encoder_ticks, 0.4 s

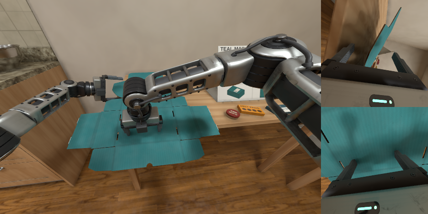R joints 106 11 -105 103 -94 76 -89, 420 20 794, 29 0 -96, 4 -100 1, 110. L joints 73 30 -65 43 139 -57 9, 680 148 852, 41 -87 -27, 9 -26 96, 110. Torso joints 231. Base. Head -7 36. Camera 126 -11 1120, 80 -10 -59, -12 -99 0
3254,2173,856,3225,978,2908,1032,110,2883,2392,1304,2532,3635,1402,2150,110,231,0,0,2048,1969,2460

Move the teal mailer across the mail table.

3281,2181,852,3265,934,2911,1104,110,2883,2385,1303,2540,3627,1417,2160,110,231,0,0,2048,1971,2460
